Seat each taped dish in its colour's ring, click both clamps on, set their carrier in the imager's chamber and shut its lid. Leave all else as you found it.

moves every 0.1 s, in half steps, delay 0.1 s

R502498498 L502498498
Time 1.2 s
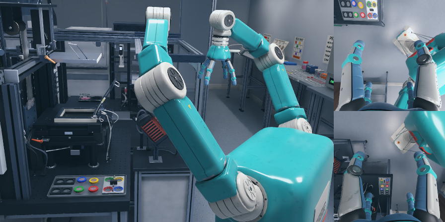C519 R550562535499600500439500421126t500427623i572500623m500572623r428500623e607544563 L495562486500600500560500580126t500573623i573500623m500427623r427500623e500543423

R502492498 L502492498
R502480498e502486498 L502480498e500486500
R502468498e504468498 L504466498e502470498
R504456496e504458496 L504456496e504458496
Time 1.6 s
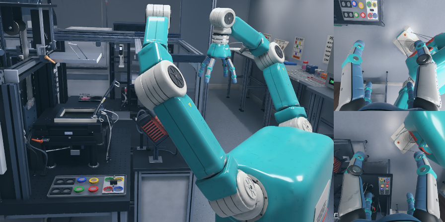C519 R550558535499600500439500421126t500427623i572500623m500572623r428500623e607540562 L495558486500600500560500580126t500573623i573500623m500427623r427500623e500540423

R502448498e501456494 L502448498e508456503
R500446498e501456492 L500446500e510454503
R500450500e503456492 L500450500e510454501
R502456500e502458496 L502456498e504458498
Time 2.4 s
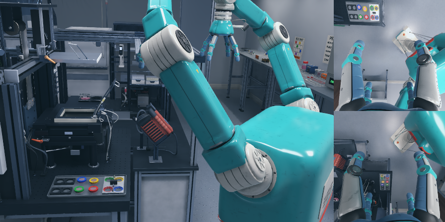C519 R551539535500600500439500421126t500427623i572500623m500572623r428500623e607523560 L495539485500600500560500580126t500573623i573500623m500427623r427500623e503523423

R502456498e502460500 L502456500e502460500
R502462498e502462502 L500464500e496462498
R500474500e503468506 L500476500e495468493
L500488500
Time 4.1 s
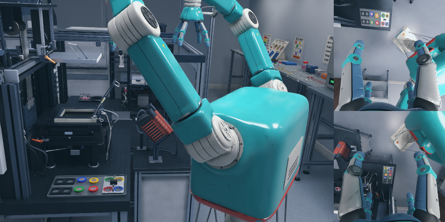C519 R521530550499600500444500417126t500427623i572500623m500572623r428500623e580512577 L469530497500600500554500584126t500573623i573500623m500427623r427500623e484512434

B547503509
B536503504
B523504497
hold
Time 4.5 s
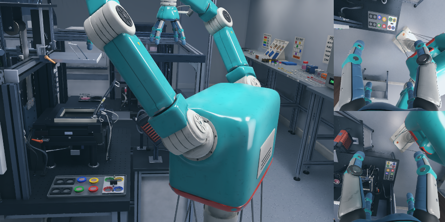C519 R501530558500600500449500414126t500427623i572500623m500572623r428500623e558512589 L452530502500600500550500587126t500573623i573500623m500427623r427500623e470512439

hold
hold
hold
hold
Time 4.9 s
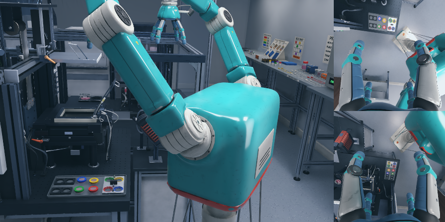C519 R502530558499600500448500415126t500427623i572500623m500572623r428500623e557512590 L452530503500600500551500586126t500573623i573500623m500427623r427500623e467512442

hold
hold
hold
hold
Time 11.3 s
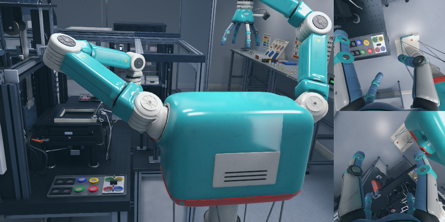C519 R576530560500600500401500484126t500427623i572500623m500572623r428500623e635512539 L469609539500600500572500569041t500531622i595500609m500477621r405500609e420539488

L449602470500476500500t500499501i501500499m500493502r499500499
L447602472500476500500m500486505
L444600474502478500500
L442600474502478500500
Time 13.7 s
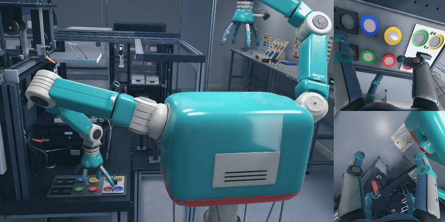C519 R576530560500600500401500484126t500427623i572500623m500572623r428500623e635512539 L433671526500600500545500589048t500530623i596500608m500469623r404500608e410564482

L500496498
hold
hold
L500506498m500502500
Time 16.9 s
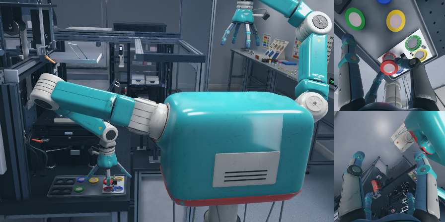C519 R576530560500600500401500484126t500427623i572500623m500572623r428500623e635512539 L448671527500600500475500597034t500523623i589500615m500476624r411500615e411568489

hold
L500504498
L500512498
L500522500
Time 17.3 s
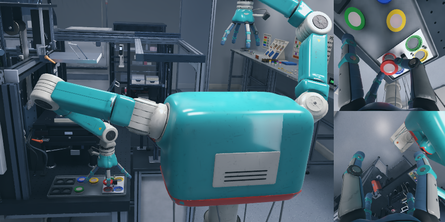C519 R576530560500600500401500484126t500427623i572500623m500572623r428500623e635512539 L448672526500600500475500597034t500523623i589500615m500476624r411500615e410568489

L500528500
L500520500
L502510498
L500506498
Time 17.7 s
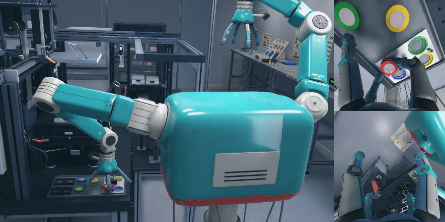C519 R576530560500600500401500484126t500427623i572500623m500572623r428500623e635512539 L448677527500600500475500597034t500523623i589500615m500476624r411500615e411571492

L500504500t500496499i499500500m500507498
L500502500t500499499i499500500m500502499
Lt500501500i501500500m500499500
L500500498t500502500i501500500m500498500
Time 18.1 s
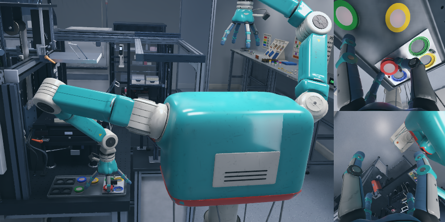C519 R576530560500600500401500484126t500427623i572500623m500572623r428500623e635512539 L448678527500600500475500597036t500524623i588500615m500475624r411500615e411572492

Lt500503500i501500500m500497500
Lt500504500m500496500
Lt500505500i503500498m500493500r497500497
Li504500496m500493500r495500496
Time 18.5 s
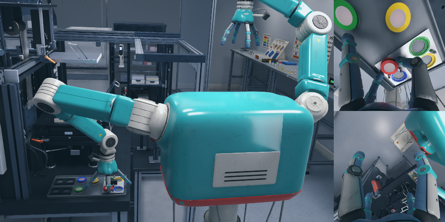C519 R576530560500600500401500484126t500427623i572500623m500572623r428500623e635512539 L448678527500600500475500597044t500529623i590500614m500472623r410500614e411572493

Lr494500495
L500490500i506500495m500499500r494500495
L500478500m500501500
L496468504m500502500r498500498
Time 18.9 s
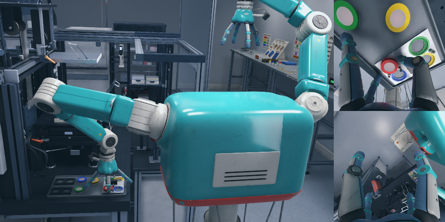C519 R576530560500600500401500484126t500427623i572500623m500572623r428500623e635512539 L448676527500600500475500597050t500531623i593500611m500468624r405500610e411571491

L487462511
L467468525
L441484544500504500500r498500498
L432494553
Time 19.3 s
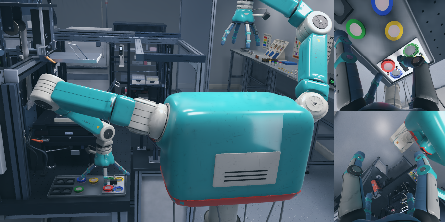C519 R576530560500600501401500484126t500427623i572500623m500572623r428500623e635512539 L442671531500600500476500597049t500531623i596500609m500469624r406500611e410568489

L438496550500504500500r497500497e504498517
L456496536e504498515
L476498518e503500510
L489498507r498500498
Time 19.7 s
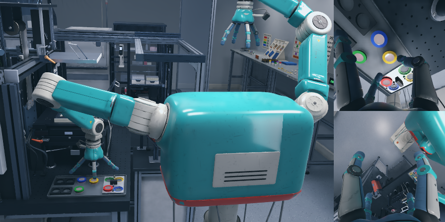C519 R576530560500600500401500484126t500427623i572500623m500572623r428500623e635512539 L431671540500600500478500598049t500531623i596500609m500469624r406500610e411567491

hold
hold
hold
hold
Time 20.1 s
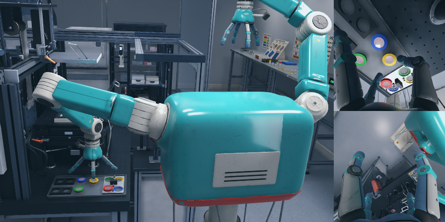C519 R576530560500600500401500484126t500427623i572500623m500572623r428500623e635512539 L430671541500600500478500598049t500531623i596500609m500469624r406500611e411567492

Lr498500498
hold
hold
L500506498t500496499m500505499
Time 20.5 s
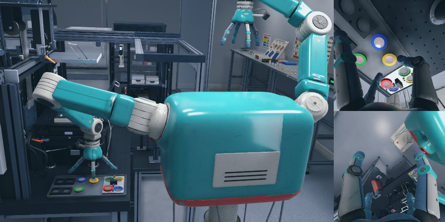C519 R576530560500600500401500484126t500427623i572500623m500572623r428500623e635512539 L430671541500600500478500598049t500531623i596500609m500469624r407500611e411567492

L500516498t500494498i497500502m500508497r499500499
L500530500500502500500t500497499i499500500m500504499r497500497
L500536500t500501501i501500499m500499501
L500528498t500502501r497500497
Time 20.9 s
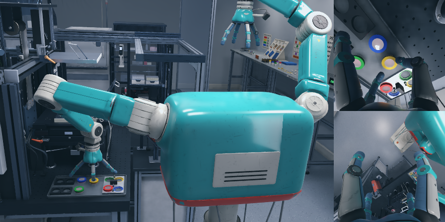C519 R576530560500600500401500484126t500427623i572500623m500572623r428500623e635512539 L430676541500600500479500598039t500527622i594500610m500474622r408500612e411569494

L500516500t500498501m500502501r496500496
L500506498t500495500m500505500
L500500498t500495500r496500496
Lt500498499m500503499
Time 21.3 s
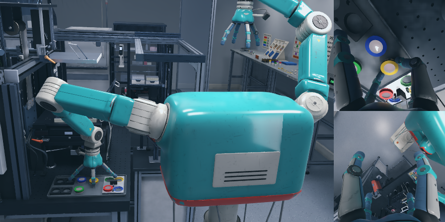C519 R576530560500600500401500484126t500427623i572500623m500572623r428500623e635512539 L430679541500600500479500598037t500525623i597500608m500475623r408500612e412572496

Lt500495498i496500503m500507497r498500498
Li495500504r501500500
Li495500504m500507498r501500501
L500496500i495500504r501500501
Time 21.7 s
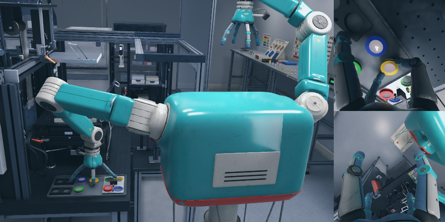C519 R576530560500600500401500484126t500427623i572500623m500572623r428500623e635512539 L430680541500600500479500598035t500524623i593500611m500477623r410500614e412572496

L500484500i495500504
L504470500i495500504r501500500
L514456501i494500504
L530452503500498502500
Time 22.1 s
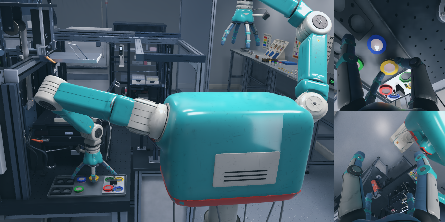C519 R576530560500600500401500484126t500427623i572500623m500572623r428500623e635512539 L431674541500600500479500598035t500524623i587500616m500477623r412500615e411569493

L559468510i498500501r504500503
L587492515500496500500i498500501r505500503e515504548
L595500518e520510558
L587500517500496500500e522512559
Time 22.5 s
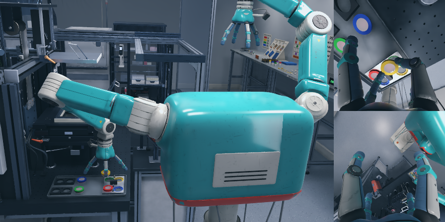C519 R576530560500600500401500484126t500427623i572500623m500572623r428500623e635512539 L447671544499600500477500597035t500524623i583500618m500477623r416500618e414569501

L559500510
L532500503
L512500499
L504496500
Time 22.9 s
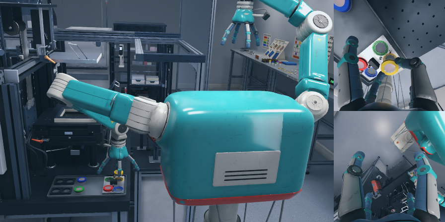C519 R576530560500600501401500484126t500427623i572500623m500572623r428500623e635511539 L456671546499600500475500597035t500524623i583500618m500477623r417500618e417571507

hold
hold
hold
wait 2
L498504500
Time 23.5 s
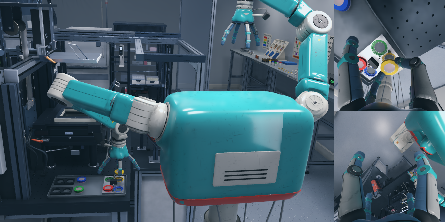C519 R576530560500600500401500484126t500427623i572500623m500572623r428500623e635511539 L456671546500600500475500597035t500524623i583500618m500477623r417500618e417571507

L498512500
L500522498
L500526498
L500520498
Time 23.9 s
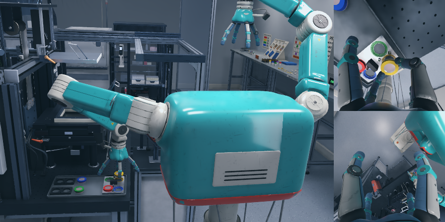C519 R576530560500600500401500484126t500427623i572500623m500572623r428500623e635511539 L456674546500600500475500597035t500524623i583500618m500477623r417500618e417573508

L500510498
L500506500
L500504500t500496499m500505498
L500502498t500499500m500502500
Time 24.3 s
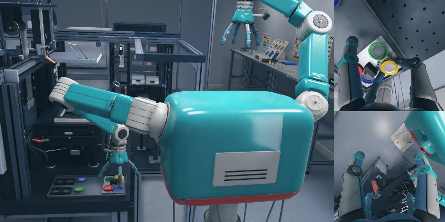C519 R576530560500600500401500484126t500427623i572500623m500572623r428500623e635511539 L456678546499600500475500597035t500524623i583500618m500477623r417500618e418575510

L500500498t500501500m500499500
Lt500502500m500498500
Lt500503500m500497500
Lt500504500m500496500
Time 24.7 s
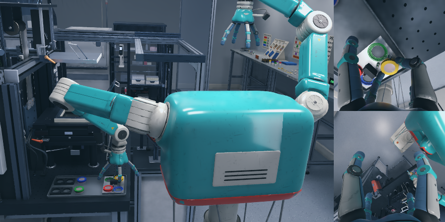C519 R576530560500600500401500484126t500427623i572500623m500572623r428500623e635511539 L456678546499600500475500597037t500526623i583500618m500475623r417500618e418575510

Lt500504500i506500496m500495500r494500496
Li509500494r491500494
Li510500493r490500493
L500494500i508500494r492500494
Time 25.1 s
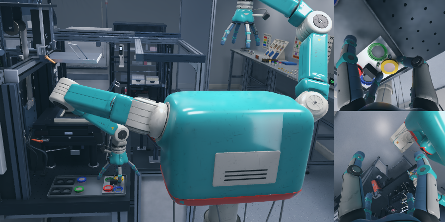C519 R576530560500600500401500484126t500427623i572500623m500572623r428500623e635511539 L456678546500600500475500597046t500530623i587500615m500471623r413500615e418575510

L500484498i505500496r495500496
L498472496500498500500
L491462493500496500500
L472464483500490500500i501500499r499500499
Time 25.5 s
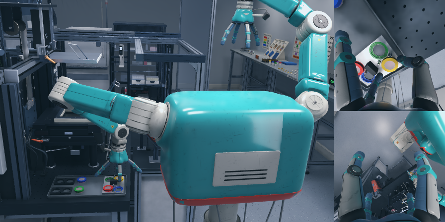C519 R576530560500600500401500484126t500427623i572500623m500572623r428500623e635511539 L456675546500600500475500597048t500531623i595500610m500470623r405500609e417574508

L445480466500480500500r499500499
L424494454500472500500
L415498447500468500500e480480425
L413498447500468500500e482478422
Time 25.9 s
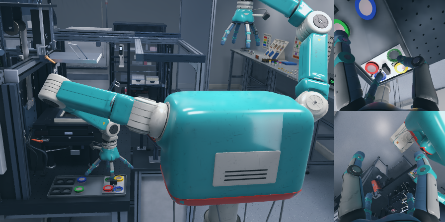C519 R576530560500600500401500484126t500427623i572500623m500572623r428500623e635511539 L445671539500600500461500592048t500531623i596500609m500470623r404500609e412569496

L415496447500468498500e488484426
L419496449500470500500
L432498459500474500500
L451498469500480500500
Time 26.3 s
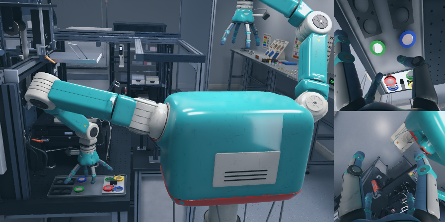C519 R576530560500600501401500484126t500427623i572500623m500572623r428500623e635512539 L424671527500600500439500579048t500531623i596500609m500470623r404500608e409565478

L472498483500490500500
L487498491500496500500
hold
hold
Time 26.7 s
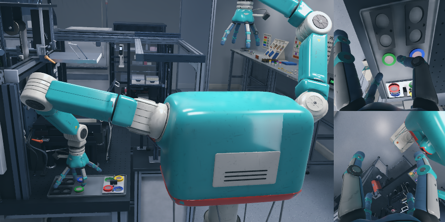C519 R576530560500600500401500484126t500427623i572500623m500572623r428500623e635512539 L419671523500600500433500574048t500531623i596500609m500470623r404500608e409564475

hold
hold
hold
L500506500t500498499m500503499
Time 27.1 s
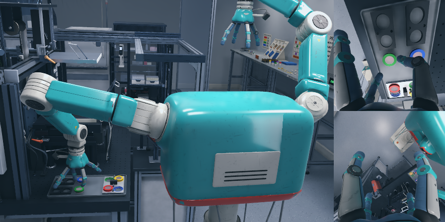C519 R576530560500600500401500484126t500427623i572500623m500572623r428500623e635512539 L419671523500600500433500574048t500531623i596500609m500470623r404500608e409564475

L500516500t500495499i497500503m500508498r502500502
L500530500t500498499i499500500m500503499r500500501
L500536500t500496499i497500503m500506499r503500503
L500528498t500501501i501500499m500497501r499500499
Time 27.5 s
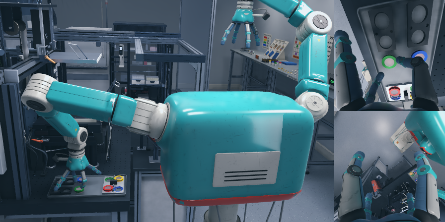C519 R576530560500600500401500484126t500427623i572500623m500572623r428500623e635512539 L419675524500600500433500574040t500527622i595500609m500474622r404500609e409566477

L500514500t500498501m500501501
L502506500t500497501m500503501
Lt500495500r498500498
Lt500498499m500502499
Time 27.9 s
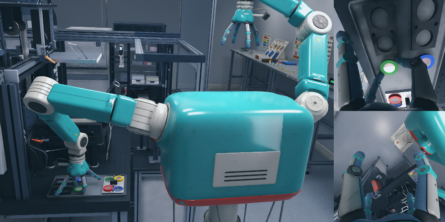C519 R576530560500600500401500484126t500427623i572500623m500572623r428500623e635512539 L419679524500600500433500574038t500526623i594500610m500475623r406500610e409568480

L500498498t500496498i499500500m500506497r501500500
Li497500502r502500502
Lt500495499i497500503m500507498r503500502
L500496500i498500501r502500501
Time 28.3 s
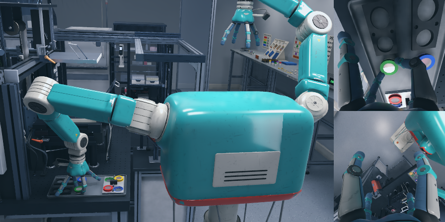C519 R576530560500600500401500484126t500427623i572500623m500572623r428500623e635512539 L419680523500600500433500574035t500524623i592500612m500476622r408500613e409568480

L500486500i499500500
L500472500i499500501r504500503
L508458505500504502500i495500503r506500504
L519452512500514502500
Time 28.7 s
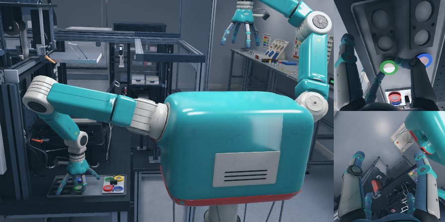C519 R576530560500600500401500484126t500427623i572500623m500572623r428500623e635512539 L419676524500600500433500574035t500524623i589500614m500476623r412500615e409566478

L541466531500532500500i498500502r503500502
L561488549498550500500i498500501r502500501e504504553
L574498558498562500500e510510575
L578500563500564500500i499500500e515514582
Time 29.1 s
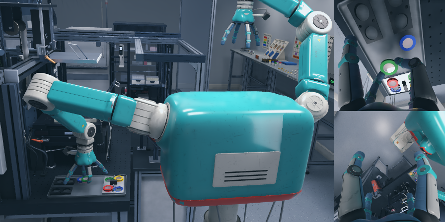C519 R576530560500600501401500484126t500427623i572500623m500572623r428500623e635512539 L429671532500600500457500590035t500524623i585500617m500476623r417500618e410566487

L572500556500558500500i499500500
L563498549500552500500
L543498531500534500500
L522498516502516498500
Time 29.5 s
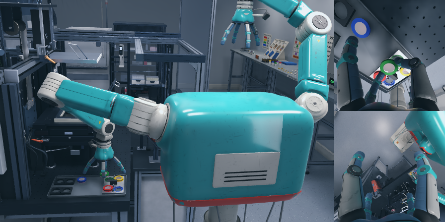C519 R576530560500600501401500484126t500427623i572500623m500572623r428500623e635512539 L444671544499600499498501600035t500524623i583500618m500476623r417500618e414569501

L508498505502506498500
hold
L500498498500500500500
hold
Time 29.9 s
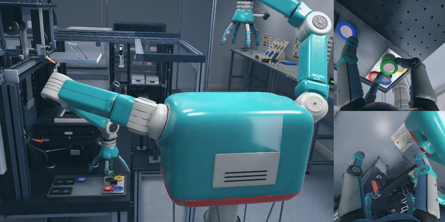C519 R576530560500600500401500484126t500427623i572500623m500572623r428500623e635512539 L446671545500600500503500600035t500524623i583500618m500476623r417500618e414569501

hold
hold
hold
L500504498
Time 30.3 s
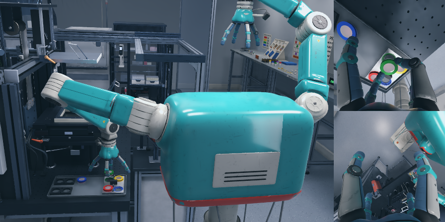C519 R576530560500600500401500484126t500427623i572500623m500572623r428500623e635512539 L446671545500600500503500600035t500524623i583500618m500476623r417500618e414569501

L500512498
L500520498
L502526498
L502522498
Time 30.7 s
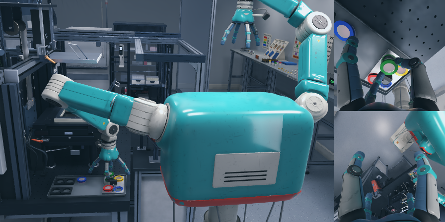C519 R576530560500600500401500484126t500427623i572500623m500572623r428500623e635512539 L446674545500600500503500600035t500524623i583500618m500476623r417500618e414571502

L500510500
L500504498
L500504498t500496499m500505499
L500504498t500499500m500502500
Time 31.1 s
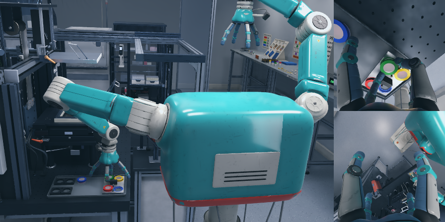C519 R576530560500600500401500484126t500427623i572500623m500572623r428500623e635512539 L446678545500600500503500600035t500524623i583500618m500476623r417500618e415573504

Lt500501500m500499500
Lt500502500m500498500
Lt500504500m500497500
Lt500505500m500496500
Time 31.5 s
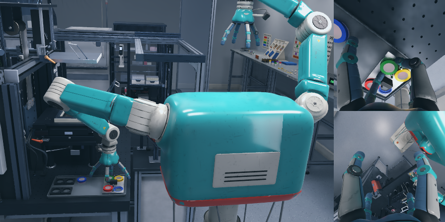C519 R576530560500600500401500484126t500427623i572500623m500572623r428500623e635512539 L446678545500600500503500600037t500525624i583500618m500475623r417500618e415574504

Lt500506500i507500496m500494500r493500496
Lt500503500i508500495m500494500r490500494
L500496500i509500494m500494500r490500493
L500488500i508500494r495500496
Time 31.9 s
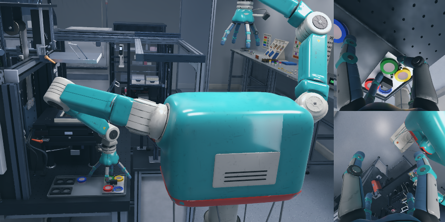C519 R576530560500600500401500484126t500427623i572500623m500572623r428500623e635512539 L446678545500600500503500600048t500531624i588500615m500470623r411500615e415574504

L498476500m500499500r497500497
L492466497500502500500m500502500r497500497
L482462496500506500500i502500498r497500497
L452472495500514500500r498500498e493476473
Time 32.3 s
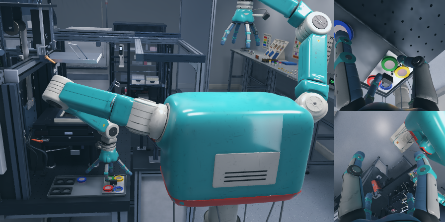C519 R576530560500600500401500484126t500427623i572500623m500572623r428500623e635512539 L445674545500600500503500600051t500531624i595500610m500467623r408500612e414571502

L424488492500520500500
L411496490500524500500
L409498488500524500500r495500496
L422496492500522500500
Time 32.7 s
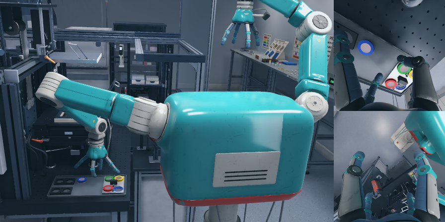C519 R576530560500600500401500484126t500427623i572500623m500572623r428500623e635512539 L431671543500600500517500599049t500531624i596500608m500469623r409500613e412568494

L440496494500518500500
L462496496500510500500
L482498496500504500500
L494498497
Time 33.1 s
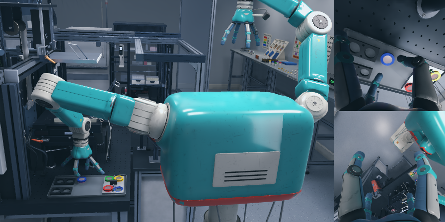C519 R576530560500600500401500484126t500427623i572500623m500572623r428500623e635512539 L417671542500600500530500596049t500531624i596500608m500469623r404500609e411568489

hold
hold
hold
hold
L500506500t500497499m500503499
